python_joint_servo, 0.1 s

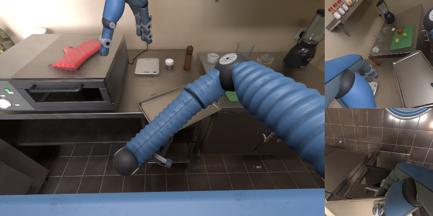R joints 84 -6 57 112 47 111 154, 520 -49 907, 88 -47 0, 0 0 -100, 0, tips 27 64 197, 38 87 200, 7 89 197, -22 89 192. L joints 165 8 21 108 -7 -27 -27, 619 111 1272, 6 16 -99, -71 70 7, 154, tips 27 18 196, 37 -167 198, 7 -168 200, -22 -169 194. Torso joints 319. Camera 100 0 1483, 69 -1 -73, -2 -100 0
right.servo_j([1.465, -0.098, 1.001, 1.956, 0.815, 1.946, 2.680])
right.gripper.move(0.000)
right.move_thumb(0.027, 0.064, 0.197)
right.move_index(0.038, 0.087, 0.200)
right.move_middle(0.007, 0.089, 0.197)
right.move_ring(-0.022, 0.089, 0.192)
left.servo_j([2.883, 0.138, 0.363, 1.893, -0.126, -0.471, -0.477])
left.gripper.move(0.154)
left.move_thumb(0.027, 0.018, 0.196)
left.move_index(0.037, -0.167, 0.198)
left.move_middle(0.007, -0.168, 0.200)
left.move_ring(-0.022, -0.169, 0.194)
torso.move(0.319)

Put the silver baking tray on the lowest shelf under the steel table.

right.servo_j([1.475, -0.130, 0.972, 1.955, 0.802, 1.995, 2.686])
right.move_thumb(0.030, 0.091, 0.185)
right.move_index(0.036, 0.068, 0.192)
right.move_middle(0.007, 0.088, 0.196)
left.move_thumb(0.027, 0.018, 0.197)
